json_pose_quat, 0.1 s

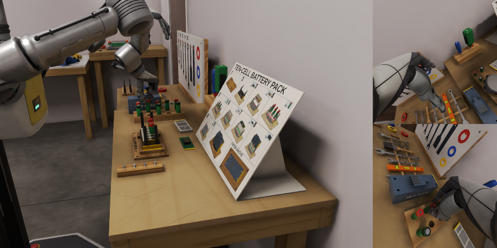R 503 219 76, 0 0 -100, 77 64 0, 4, tips 16 36 133, 17 65 135, 7 48 75, -11 43 66. L 560 368 325, 0 0 -100, -100 0 0, 104, tips 9 10 133, 25 -112 135, 6 -113 135, -11 -113 131. Base. Camera 419 -1038 448, 18 91 -36, 98 -21 -2
{"right": {"position": [0.503, 0.219, 0.076], "rotation": [0.001, -0.422, -0.906, -0.001], "gripper": 0.004, "thumb": [0.016, 0.036, 0.133], "index": [0.017, 0.065, 0.135], "middle": [0.007, 0.048, 0.075], "ring": [-0.011, 0.043, 0.066]}, "left": {"position": [0.560, 0.368, 0.325], "rotation": [0.002, 0.707, -0.707, 0.000], "gripper": 0.104, "thumb": [0.009, 0.010, 0.133], "index": [0.025, -0.112, 0.135], "middle": [0.006, -0.113, 0.135], "ring": [-0.011, -0.113, 0.131]}, "base": [0.000, 0.000, 0.000]}

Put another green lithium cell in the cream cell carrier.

{"right": {"position": [0.502, 0.215, 0.097], "rotation": [0.001, -0.426, -0.905, 0.000], "gripper": 0.000, "thumb": [0.018, 0.052, 0.128], "index": [0.020, 0.051, 0.130], "middle": [0.007, 0.048, 0.072], "ring": [-0.011, 0.044, 0.063]}, "left": {"position": [0.560, 0.368, 0.326], "rotation": [0.001, 0.707, -0.707, 0.000]}}
